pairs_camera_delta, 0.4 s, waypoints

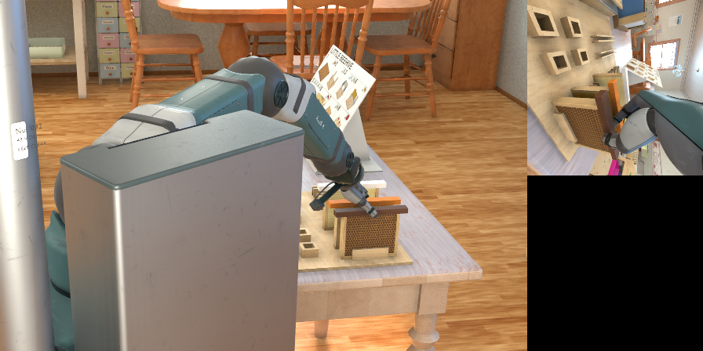R 224 71 1690, 62 67 40, -19 -37 91, 5, tips 16 33 124, 16 63 125, 7 44 69. Base. Camera 804, 2 -93 -37

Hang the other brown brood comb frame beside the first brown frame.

position x=+1 y=-51 z=-21 rotation rx=+0.0 ry=+0.0 rz=+0.0 grip=-5 thumb thumb_x=+1 thumb_y=+12 thumb_z=-4 index index_x=+1 index_y=-11 index_z=-3 middle middle_x=+0 middle_y=+0 middle_z=-3 | base forward=+0 left=+0 turn_left=+0.0
